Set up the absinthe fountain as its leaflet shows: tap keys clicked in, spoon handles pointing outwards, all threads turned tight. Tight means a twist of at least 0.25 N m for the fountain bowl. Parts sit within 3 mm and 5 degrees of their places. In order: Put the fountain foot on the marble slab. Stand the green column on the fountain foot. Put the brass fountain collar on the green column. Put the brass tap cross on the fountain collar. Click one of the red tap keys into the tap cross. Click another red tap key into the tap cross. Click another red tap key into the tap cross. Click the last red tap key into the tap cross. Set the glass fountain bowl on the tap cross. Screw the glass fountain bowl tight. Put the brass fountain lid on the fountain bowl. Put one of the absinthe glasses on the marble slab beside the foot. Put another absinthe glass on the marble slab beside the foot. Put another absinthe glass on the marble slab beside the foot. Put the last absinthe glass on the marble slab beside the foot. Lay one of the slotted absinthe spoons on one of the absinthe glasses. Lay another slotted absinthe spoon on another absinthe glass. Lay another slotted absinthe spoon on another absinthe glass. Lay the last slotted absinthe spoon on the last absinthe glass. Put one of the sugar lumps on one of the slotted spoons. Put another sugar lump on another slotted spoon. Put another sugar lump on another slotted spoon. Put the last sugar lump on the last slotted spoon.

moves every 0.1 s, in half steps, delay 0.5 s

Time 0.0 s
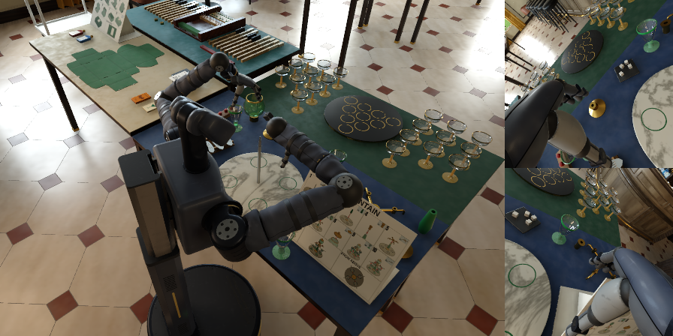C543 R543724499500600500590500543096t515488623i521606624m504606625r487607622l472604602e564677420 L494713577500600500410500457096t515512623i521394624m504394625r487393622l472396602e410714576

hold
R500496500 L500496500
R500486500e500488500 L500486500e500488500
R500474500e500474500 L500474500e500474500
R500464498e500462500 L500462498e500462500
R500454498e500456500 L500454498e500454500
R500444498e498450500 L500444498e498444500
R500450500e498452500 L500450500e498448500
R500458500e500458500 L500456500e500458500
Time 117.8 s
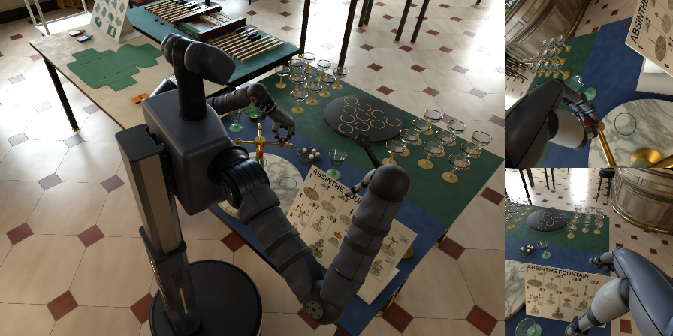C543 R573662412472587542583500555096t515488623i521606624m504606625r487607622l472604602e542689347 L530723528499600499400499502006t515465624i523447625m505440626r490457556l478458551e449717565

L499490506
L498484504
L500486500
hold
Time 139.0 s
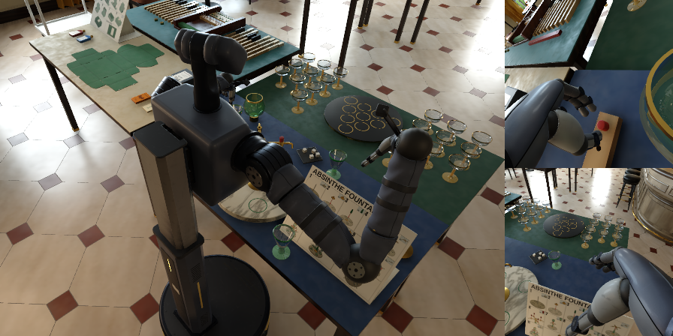C543 R587662441465587536572500569096t515488623i521606624m504606625r487607622l472604602e567689372 L473774667500600500498500400030t515476624i524431625m506430626r490460566l478461559e429711575

Lt500496500i500506500m500505500
Lt500496500i500505500m500506500
Li500506500m500506500
Lt500496500i500506500m500506500
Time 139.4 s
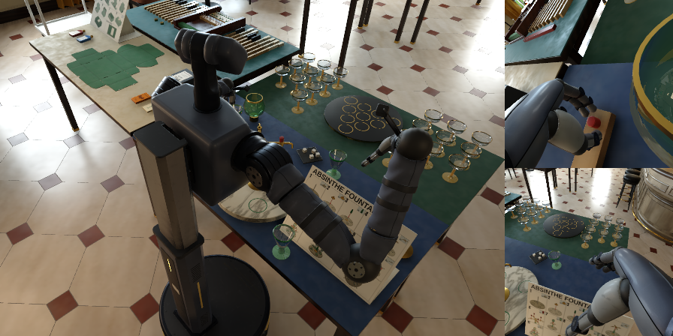C543 R587662441465587536572500569096t515488623i521606624m504606625r487607622l472604602e567689372 L473782666500600500498500400026t515474624i524433626m506433625r490460566l478461559e432713575

Lt500501500i500506500m500500499
Li499506500
Lt501494498i499503498m500504498
Lt501488497i498503498m500507498r500500497l501499498
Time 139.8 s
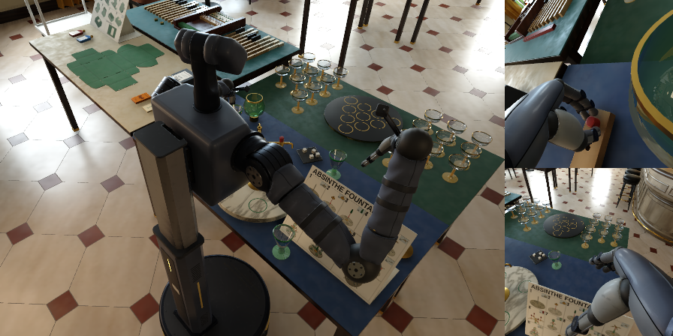C543 R587662441465587536572500569096t515488623i521606624m504606625r487607622l472604602e567689372 L473782666500600500498500400014t515469624i524440626m506440626r490460566l478461559e433713575

Lt501491498i499501498m500505499
Lt501491498i499502499r500500497l501499497
L500494500t501490498i499504499m499506498r500500497
L500484500t501489497l500500498
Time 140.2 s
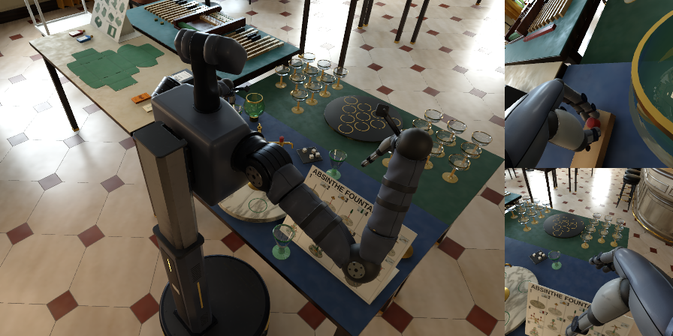C543 R587662441465587536572500569096t515488623i521606624m504606625r487607622l472604602e567689372 L473782666500600500498500400012t515470624i524445626m506441625r490460566l478461559e433713575

L500468500t500490497i499505498r500500497l500500498
L500458500r500500497l500500498
L500460500l500499498
L500472498r500499498l500499498
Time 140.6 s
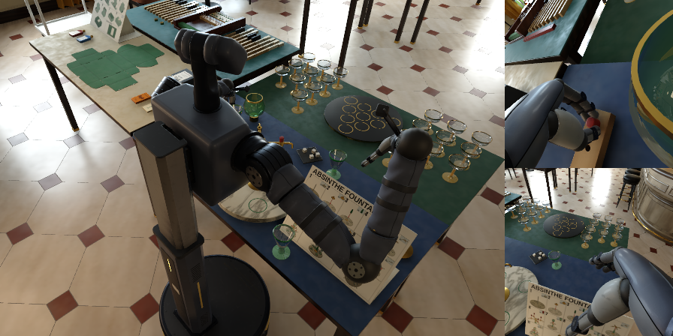C543 R587662441465587536572500569096t515488623i521606624m504606625r487607622l472604602e567689372 L473782666500600500498500400010t515468624i524444625m507442626r490460563l479460557e433713575

L500486500
L498494500r499499498l500499498
hold
hold
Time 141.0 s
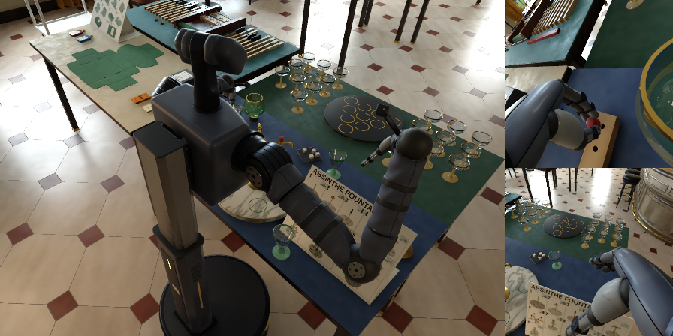C543 R587662441465587536572500569096t515488623i521606624m504606625r487607622l472604602e567689372 L473774666500600500498500400009t515468624i523444625m506442626r491460559l479460554e429712575

L506478483500508500500t499490497i500504499m500507497r500498499
L512454462500520500500
L516430442500530500500e425486496
L521416429498536500500t499488496m500508496
